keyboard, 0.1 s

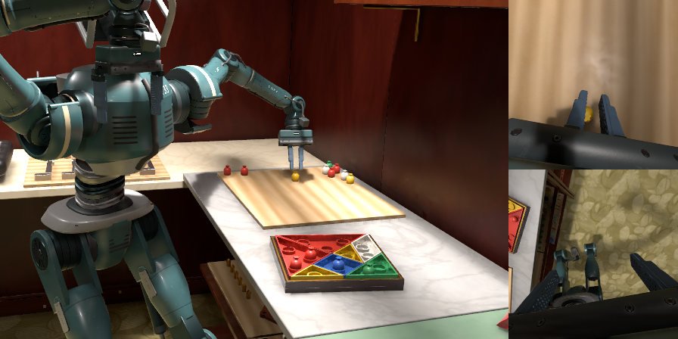R -221 200 1087, 0 100 0, -66 0 -75, 110. L 155 528 1949, 5 91 -42, -100 2 -8, 19. Base. Camera 600, 1 27 96, 100 -3 0

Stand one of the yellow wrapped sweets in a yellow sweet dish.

L> a1 w10
